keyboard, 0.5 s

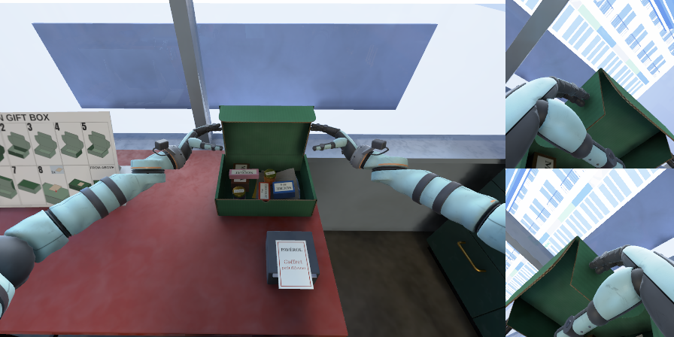R 175 377 512, -99 0 14, 14 0 99, 81, tips 12 -11 103, 18 88 104, 4 90 105. L -96 375 510, 99 -1 16, 16 0 -99, 81, tips 12 11 103, 18 -89 104, 4 -88 105. Base. Head 0 39. Camera 1408, 0 70 71, 100 0 0

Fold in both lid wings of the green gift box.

R> d1 f3 s8 l1 x1 L> a1 f3 s8 j1 middle 0 -1 0
